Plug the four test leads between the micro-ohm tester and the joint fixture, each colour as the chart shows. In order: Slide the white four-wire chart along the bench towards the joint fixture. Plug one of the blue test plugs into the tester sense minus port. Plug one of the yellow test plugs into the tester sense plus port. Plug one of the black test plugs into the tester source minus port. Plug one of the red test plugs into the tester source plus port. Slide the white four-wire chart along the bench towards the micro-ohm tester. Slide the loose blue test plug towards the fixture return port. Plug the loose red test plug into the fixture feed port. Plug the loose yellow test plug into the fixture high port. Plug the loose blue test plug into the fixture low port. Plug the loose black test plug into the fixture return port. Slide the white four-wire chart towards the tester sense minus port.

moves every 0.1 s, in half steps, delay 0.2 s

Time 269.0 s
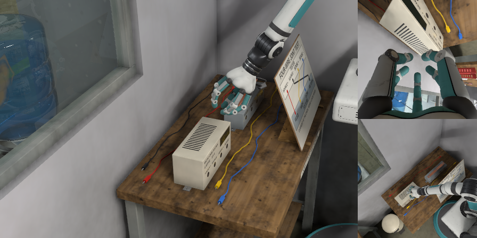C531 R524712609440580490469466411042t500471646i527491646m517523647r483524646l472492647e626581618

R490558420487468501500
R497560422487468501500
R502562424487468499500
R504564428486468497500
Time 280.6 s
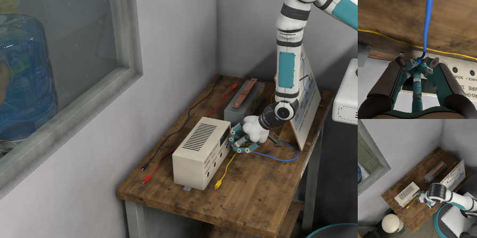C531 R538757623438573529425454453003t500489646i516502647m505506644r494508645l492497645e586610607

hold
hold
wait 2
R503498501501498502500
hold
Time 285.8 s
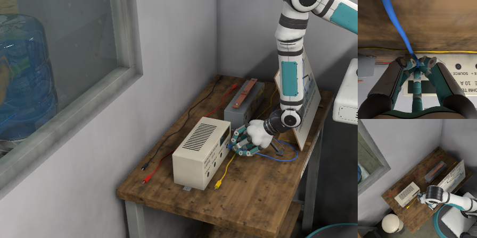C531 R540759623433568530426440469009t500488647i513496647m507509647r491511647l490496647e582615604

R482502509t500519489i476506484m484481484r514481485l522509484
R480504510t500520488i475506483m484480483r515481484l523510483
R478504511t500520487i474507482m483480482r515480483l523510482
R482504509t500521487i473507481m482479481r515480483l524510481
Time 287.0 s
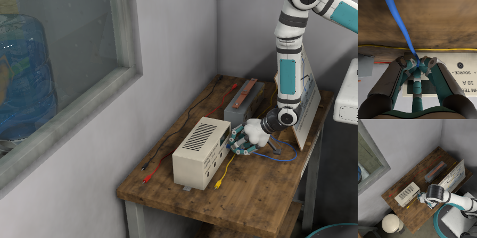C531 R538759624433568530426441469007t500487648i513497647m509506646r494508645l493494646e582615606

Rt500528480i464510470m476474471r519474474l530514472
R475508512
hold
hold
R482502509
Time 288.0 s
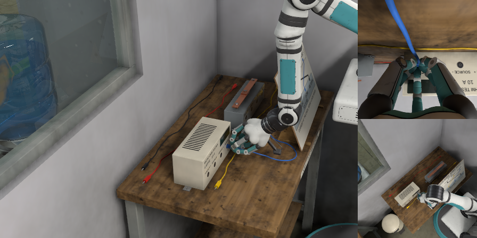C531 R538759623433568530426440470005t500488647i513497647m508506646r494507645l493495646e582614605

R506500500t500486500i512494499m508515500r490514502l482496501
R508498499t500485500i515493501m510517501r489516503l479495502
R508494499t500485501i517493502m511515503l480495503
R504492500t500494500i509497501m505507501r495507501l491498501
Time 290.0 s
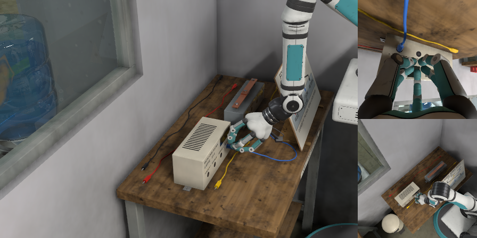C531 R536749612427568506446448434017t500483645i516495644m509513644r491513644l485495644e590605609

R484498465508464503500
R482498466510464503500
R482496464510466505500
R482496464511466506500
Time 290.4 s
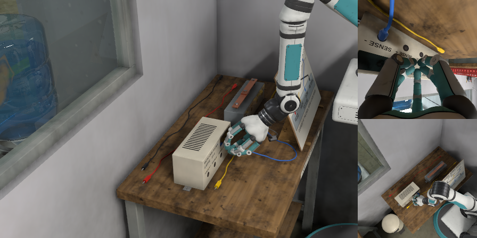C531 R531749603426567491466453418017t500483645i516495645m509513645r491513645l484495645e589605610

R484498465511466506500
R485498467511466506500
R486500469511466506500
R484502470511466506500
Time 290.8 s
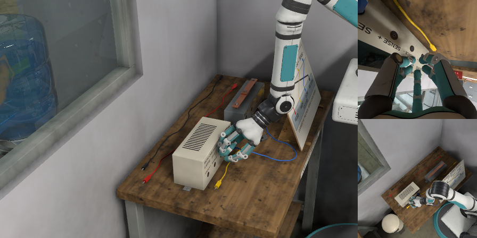C531 R527749594428566477494461408023t500480646i519494646m511516646r489516646l481494646e588607611

R486504471511466506500
R488504475509468507500
R489508478509470507500
R492510484509474507500
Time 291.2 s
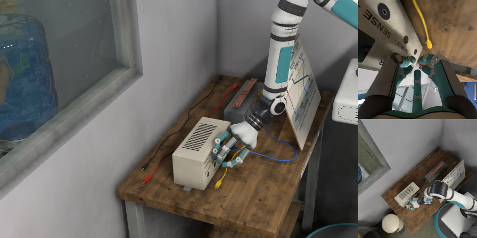C531 R523749587432565466516469406023t500480646i519494646m511516646r489516646l481494646e586609611

R494512490509478505500
R497512493508482503500
R501512497505486502500
R502510499503490503500
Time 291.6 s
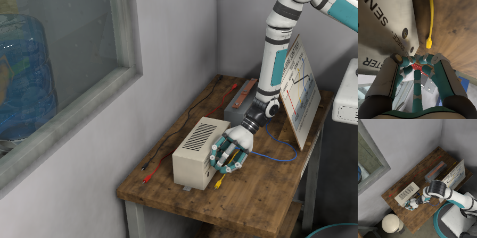C531 R521752583437565458536477410023t500480646i519494646m511516646r489516646l481494646e583612612

R503504501503496501500
hold
hold
R503498501
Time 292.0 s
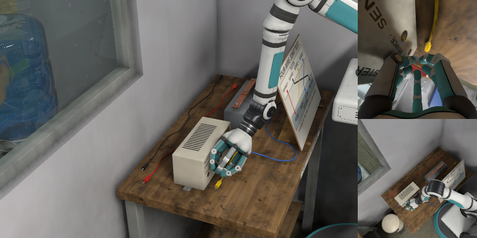C531 R521754583439566455543480412023t500480646i519494646m511516646r489516646l481494646e582614613

R501500502
R498510501
R493522498
R497530497500498500500
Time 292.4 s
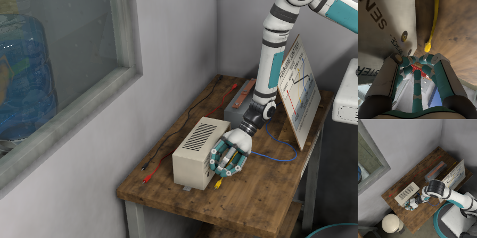C531 R520755583439566456543480412023t500480646i519494646m511516646r489516646l481494646e581615613

R500534496
R501530497
R500520500t500501500i499500500m500499500r501499500l501500500
R501512502t500504500i500500502m498496500r503496500l504501500
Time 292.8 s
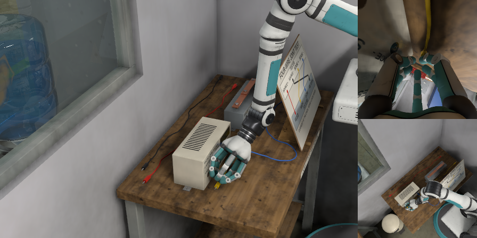C531 R520762582439566455543480412023t500481646i517494645m511516646r489516646l481494646e578620612

R501508502i502499503
Rt500504500i503498504m497496500r503496500l504502500
R501504502t500504500i503498504m497496500r502496500l505502500
R501502504i502498504
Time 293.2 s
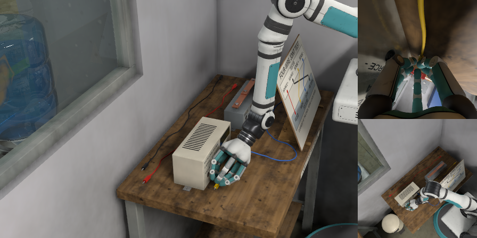C531 R520764582440566455543480412016t500484646i509498642m510513646r491513647l484495647e576622612

R503502503t500506497i499499500m495493495r505493495l508503495
R510500498497500499500t500513493i490502494m489484488r511485489l517505489
R517500493496500495500t500513492i489503492m488483487r511485488l518506488
R524498491494500491500t500510495i493502496m491488492r508489493l512504493
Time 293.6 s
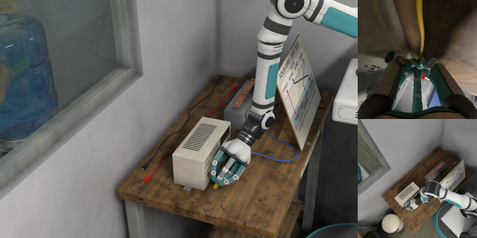C531 R520765582440566455544480412008t500488646i506498642m507510646r494509645l489496645e576623612

R529496491494500490500t500497501i507498505m501501501r498503502l497500502
R529496491494500491500t500501500i504499503m499498499r500499500l500501500
R526498490496498491500t500506496i497501498m494492494r504493495l507503495
R526500490496498491500t500501500i504499502m499498499r500499500l500501500
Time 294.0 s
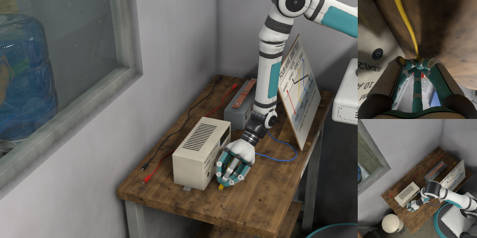C531 R525764580444568452542474413008t500487646i507498643m508510647r494508645l490496645e577622612

R522500491494500491500t500502499i501499501m497496498r501498499l502501499
R513498495t500497500i506498502m500501499r498502500l497500500
Rt500490500i514495503m505507500r493509501l490497501
Rt500485500i519494503m509512500r489514501l484495501
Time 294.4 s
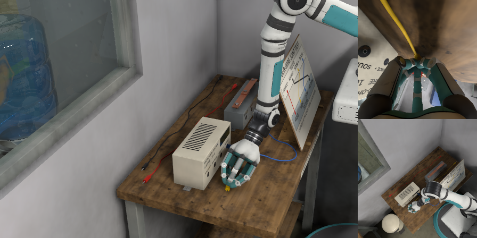C531 R529764578448569450541469414008t500487646i508498644m508511647r494508646l489496645e578620611

Rt500485501i519494503m508511500r490513501
Rt500485502i516494502l491497501
Rt500490501i514494502
Rt500498500i515493503
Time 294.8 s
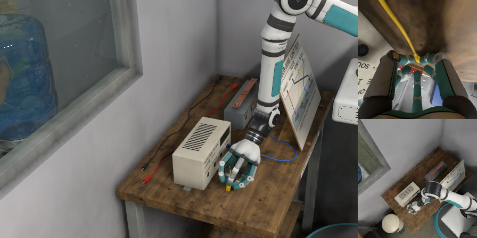C531 R530764578448569450541468414036t500473646i520495644m515521646r485521646l475492646e578620611

R505502502t500502500i516493504l499500500
Rt500504500i517493505
R504502500i517492505
R504500499t500501500i518492506
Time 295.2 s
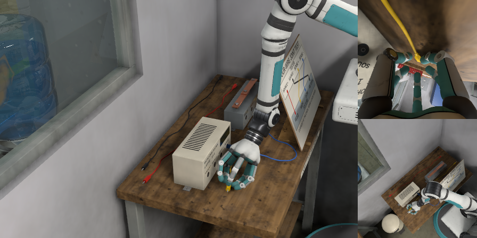C531 R529764578448569450540468414043t500469646i522494643m517523646r483523646l473491647e578620611

R504500499i518492506
R504498499i518493505
R504494499
R506488498i516495503
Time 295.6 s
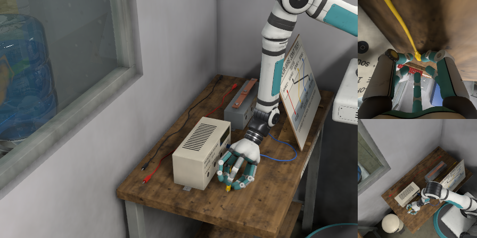C531 R529763577448570450540468414042t500471646i526490646m517523646r483523646l473491647e579619611

R506484498i513496503
R502486499495500498500i508498502
R499488503491502493500i503500501
R495488504487504490500i499502500
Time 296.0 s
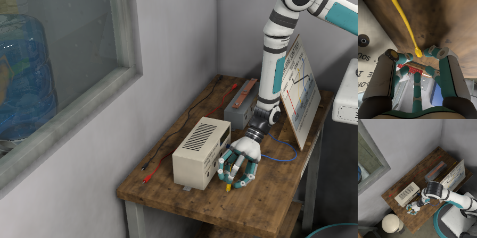C531 R530760576449570450540468414042t500471646i538486649m517523646r483523646l473491647e580617610

R497486503486504486500i491504498
R496484501483502483500i488504497
R494482502482502481500i490504497
R495482504485502478500
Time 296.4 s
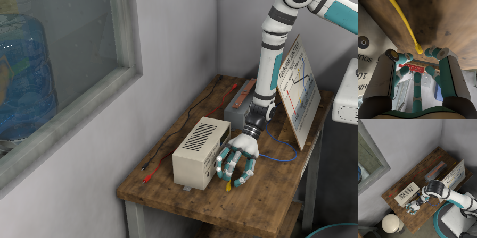C531 R529758577454569444535456417042t500471646i536488649m517523646r483523646l473491647e581616613

R495482504488500479500
R494484502491500482500
R496488501494500485500i499500500
R499490503496500489500
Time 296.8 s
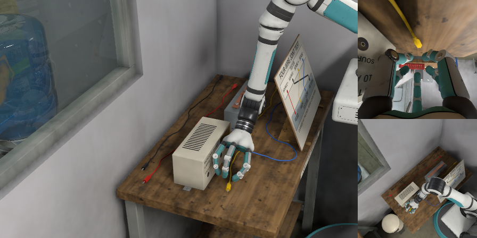C531 R528755577464569437526443422042t500471646i528491647m517523646r483523646l473491647e581614617

R499492503497500493500
hold
hold
hold
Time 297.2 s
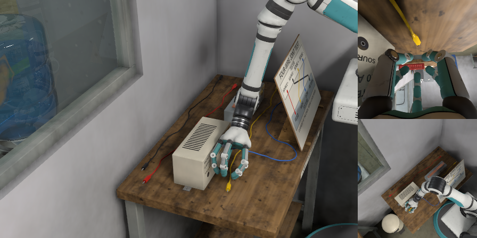C531 R527753577469569435521439424042t500471646i528491647m517523646r483523646l473491647e582614618

R504502500501494502500
R504508500502488506500
R503512501504486509500
R504514500504484509500
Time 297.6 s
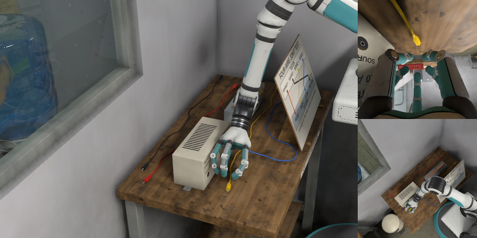C531 R527754577470569435524439424042t500471646i528491647m517523646r483523646l473491647e581614618

R504516500504480511500
R505518502504480511500
R505522502504482511500
R504524500502486510500
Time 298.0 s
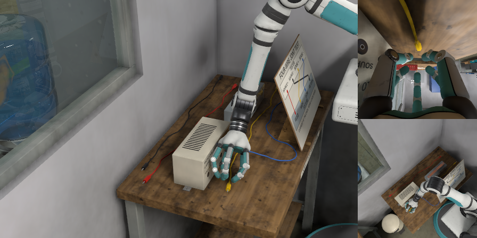C531 R527757577474569433539444427042t500471646i528491647m517523646r483523646l473491647e579617619

R504522500
R503518501501498502500
R501512502
R503506503t500501500i498500500m500499500r501499500l502501500
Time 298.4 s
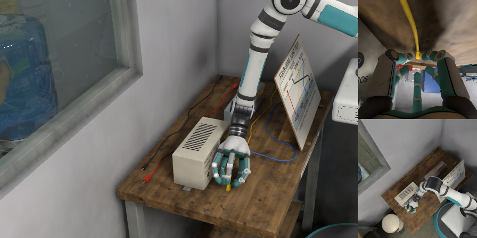C531 R528763577476569432548447430042t500471646i528491647m517523646r483523646l473491647e576622620

R503506503t500505500i496500500m498497500r503496500l505502500
R501506504t500508500i494500501m495494500r505494500l508503500
R501506504t500510500i492501501m494492500r506492500l510503500
R501504504t500511500i491501501m493491500r507491500l511503500
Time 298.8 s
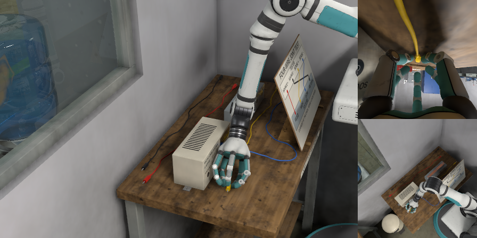C531 R528764577476569432548448429037t500474646i523495645m516521646r484521647l475492647e575624620

R502504506t500511500m493491500r507491500
Rt500509496i487500494m493491495r507490494l512504494
R503504503t500518490i474503485m487482486r513482486l522507485
R503504503t500523485i466504478m484477480r516478480l528509480
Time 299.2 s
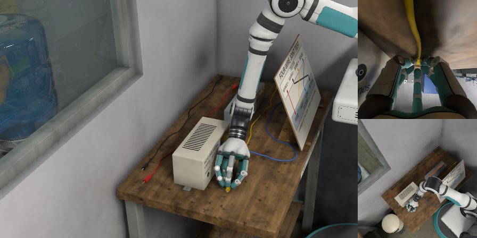C531 R528765578476569432548448429012t500484648i517501647m507511646r493510646l488496646e575625621

R504502505m486480483l523509483
R504502505
R504502505
hold
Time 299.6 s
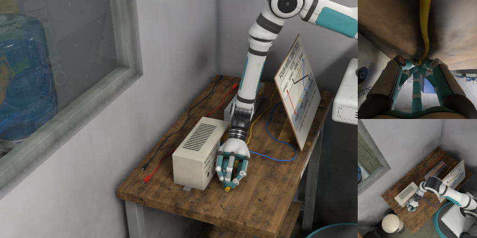C531 R528766579476569432548448430005t500487646i513504646m503507643r492507643l496497642e574625621

hold
hold
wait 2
R503498503
R503492503
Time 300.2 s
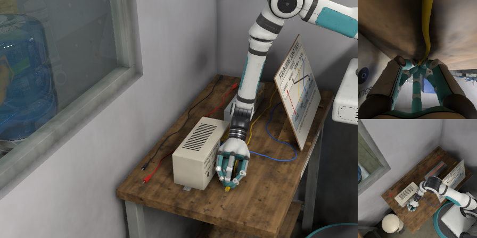C531 R528766579475569432548448430005t500488646i513504646m503508643r492507644l496497642e574626621

R504484500
R504474499t500517489i474500482m491484487r515484485l516507487
R502466499t500511494i483499490m497491494r511491492l509505494
R501460502t500498501i499493501m506502504r502504502l494500504
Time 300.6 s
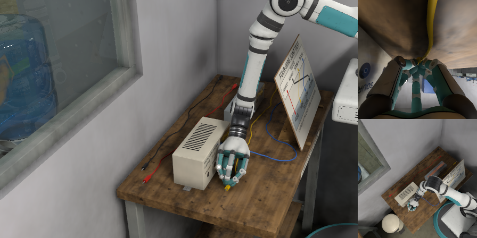C531 R528763579476569432548448429004t500488646i511503645m501507642r491506644l496497642e576623621

R501460502t500502498i494495498m504500501r505501499l498501501
R503464501t500511494i483500491m497491495r512491492l508505494
R502472499t500515491i480503487m493487490r513487488l513506490
R502480499t500510495i487501493m497492496r508492494l505503497
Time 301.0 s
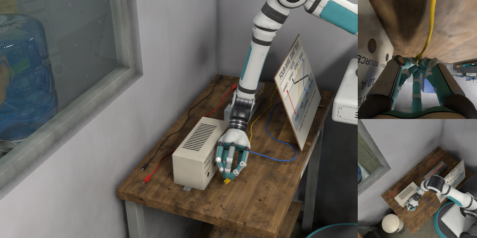C531 R528756579475569432548448429009t500485647i512499646m504508644r491509646l494497644e579618621

R503490501m498493496
Rr508494495
Ri489500494r508494494
Rt500509495m499493496
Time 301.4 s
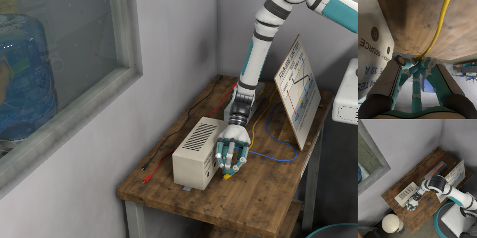C531 R528753579476569432548448429008t500485647i510501646m502508643r491508645l496497642e581615621

R504498500t500510495i488500493m498493496r509493494
R509496501499504498500t500510494m498492495r509493493l505504496
R516494502499510498500
R524492501497518499500
R530492501499522498500
R534492506501526497500
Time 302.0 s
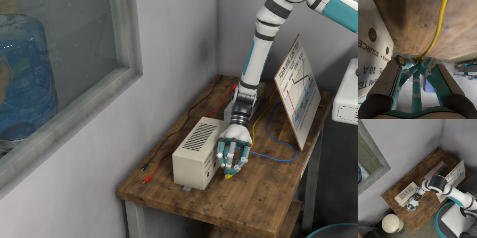C531 R530753580474569433545447428008t500485647i510501645m502508643r491508645l496497642e582614621

R536490510502530499500
R535490512504534499500
R533488513508534499500
R530488516511532500500
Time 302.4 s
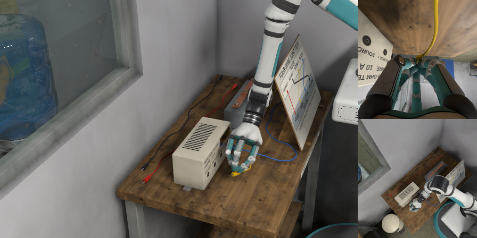C531 R536751581462570439529447421008t500485647i510501645m502508643r491508645l496497642e585609619

R528490521511530500500
R521492526513532501500
R515492528516532502500
R513492527516530502500t500512493i485501491m496489494r511490492l507504495
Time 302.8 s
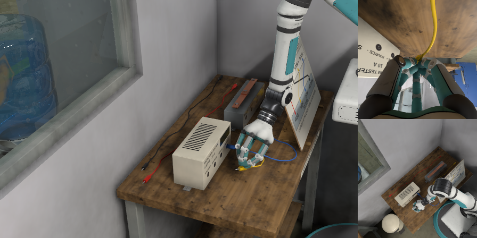C531 R542749584450574455508452413008t500485647i510501645m502508643r491508645l496497642e591603614

R509492529515530500500t500514492i482502489m494487492r512488490l510505493
R503494531515532500500t500516490i479503486m493485489r514486487l512506490
R499494530515532500500t500518489i477503484m492483487r516484485l515507489
R496496529513532501500t500520487i475504481m490481484r517482482l517508486
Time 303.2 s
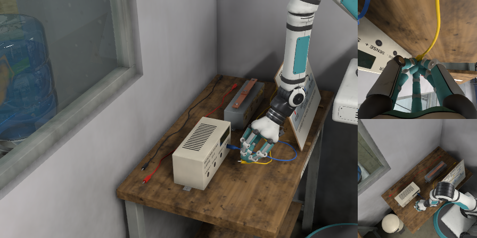C531 R544748591441577476488463408007t500486647i510501645m502508643r491507645l496497642e596599609

R491496527513532501500t500521486i474504480r518482481l517508485
R485498527511532500500
R482498526508532499500
R481498523506532500500
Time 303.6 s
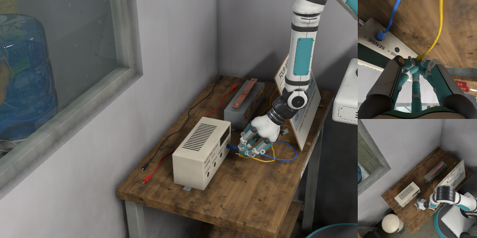C531 R543748599438578502463473411006t500486646i509502645m501508642r490506644l498497641e598598603

R480500521506532500500m491480484
R483500517504526499500t500520487
R486500514500522500500t500515491i482501487m495486490r514488488l510506492
R489498511500516500500t500509495i489499494m500492496r510495494l503503498
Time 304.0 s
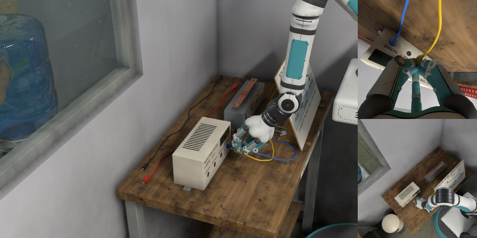C531 R539748604441579518445477420006t500486646i508502644m500508642r490506644l498497641e598599600

R492498507500512500500
hold
Rm499491496
hold
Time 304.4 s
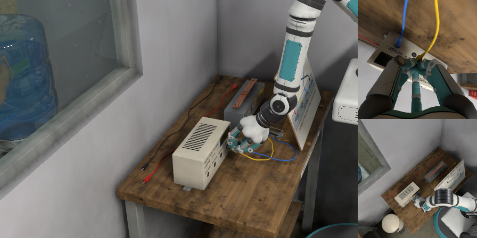C531 R536748606444579525435477427008t500486646i509501645m501509643r490507645l497497641e597600599

hold
hold
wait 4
R503512501502498499500
R504526500505494496500
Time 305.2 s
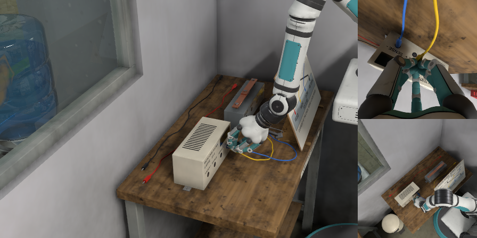C531 R536748606444579525435477428008t500486647i509501645m501509643r490507645l497497641e597600599

R506542498506490493500
R505552496506488493500
R505554496506490493500
R507548497505492496500
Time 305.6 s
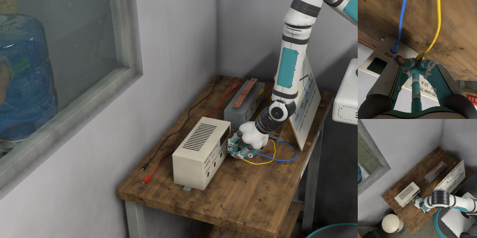C531 R536757606446580525439483423008t500486646i509501645m501509643r490507645l497497641e591607597

R506536500
R504524500499498498500
R503512501
R503506501t500512494i486500492m498489494r512491492l506504496
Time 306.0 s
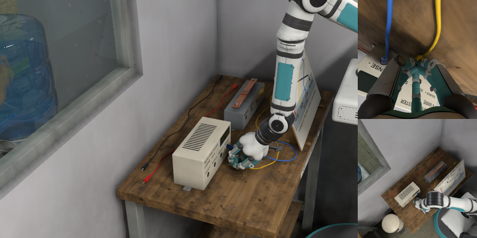C531 R537765605446581525441486420008t500486646i509502645m501509643r489507645l497497641e586613595

R501496502500500500500t500514492i484501489m496486491r514489489l509505493
R499484503t500516490i481501487m495484489r515486487l512506491
R495466504t500518489i478502484m493482487r517484485l514506489
R496456506500500500500
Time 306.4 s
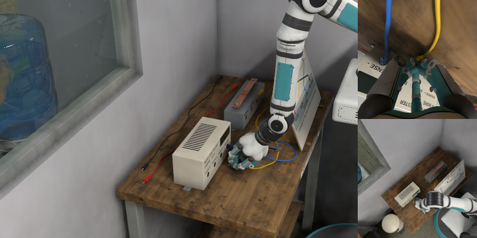C531 R536764605447581525442486420007t500486646i509502645m500509643r490507645l498497641e586613596

R498458505
R497468503
R498482501t500499500i501495502m507502504r503504502l492499506
Ri498496502m505499504r505502502l495500506
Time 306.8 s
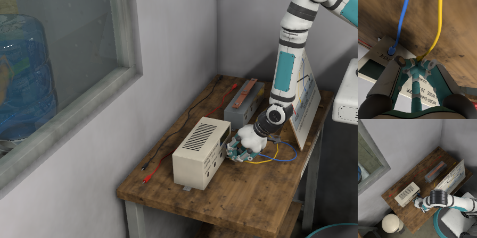C531 R535756606447581525442486420007t500486646i508502644m500508642r490506645l498497641e591606598

Ri497497502r505500501l496501505
Rt500502499i493500502m501496501r506497499l500502504
Ri492501501m498494501r506494500l503502503
Rm497493502r507493501
